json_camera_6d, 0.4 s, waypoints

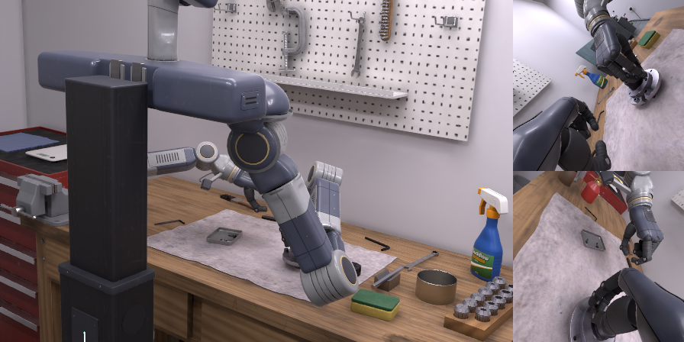R 91 181 1692, 2 94 34, -51 -29 81, 0, tips 15 40 124, 25 55 126, 6 53 125, -10 41 59, -21 41 54. L 43 109 1835, 45 82 35, -83 24 51, 9, tips 18 -30 106, 18 -64 108, 6 -44 74, -10 -40 66, -21 -39 60. Base. Camera 677, 4 -97 -26
{"right": {"position": [0.091, 0.181, 1.692], "rotation": [-0.861, 0.191, -0.472, -0.509, -0.288, 0.812], "gripper": 0.000, "thumb": [0.015, 0.040, 0.124], "index": [0.025, 0.055, 0.126], "middle": [0.006, 0.053, 0.125], "ring": [-0.010, 0.041, 0.059], "little": [-0.021, 0.041, 0.054]}, "left": {"position": [0.043, 0.109, 1.835], "rotation": [-0.331, 0.519, -0.788, -0.827, 0.242, 0.507], "gripper": 0.009, "thumb": [0.018, -0.030, 0.106], "index": [0.018, -0.064, 0.108], "middle": [0.006, -0.044, 0.074], "ring": [-0.010, -0.040, 0.066], "little": [-0.021, -0.039, 0.060]}, "base": [0.000, 0.000, 0.000]}

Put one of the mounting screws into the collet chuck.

{"right": {"position": [0.090, 0.182, 1.693], "rotation": [-0.861, 0.191, -0.472, -0.509, -0.287, 0.811], "gripper": 0.000, "thumb": [0.015, 0.043, 0.123], "index": [0.023, 0.052, 0.125], "middle": [0.006, 0.053, 0.125], "ring": [-0.010, 0.041, 0.059], "little": [-0.021, 0.041, 0.054]}, "left": {"position": [0.043, 0.109, 1.835], "rotation": [-0.331, 0.519, -0.788, -0.827, 0.242, 0.507], "gripper": 0.008, "thumb": [0.018, -0.031, 0.106], "index": [0.018, -0.064, 0.107], "middle": [0.006, -0.043, 0.074], "ring": [-0.010, -0.040, 0.065], "little": [-0.021, -0.039, 0.060]}, "base": [0.000, 0.000, 0.000]}
